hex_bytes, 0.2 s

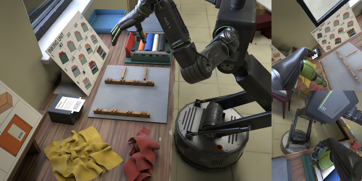R 177 736 1348, -2 100 -1, 61 0 -79, 32, tips 15 23 124, 23 70 125, 6 70 125, -10 40 66, -22 39 59. L -49 500 846, -1 100 0, 99 1 -11, 96, tips 15 12 123, 21 -106 124, 4 -106 125, -13 -107 122, -28 -104 102. Base. Camera 829, -3 67 74, 100 5 0

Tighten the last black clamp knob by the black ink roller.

8027FF8057FD80280DBDE8008328007FF7BC8018007CE8008008008008008008007FC7FB804800800800000800800800800800800800800800800800800800800800800800800
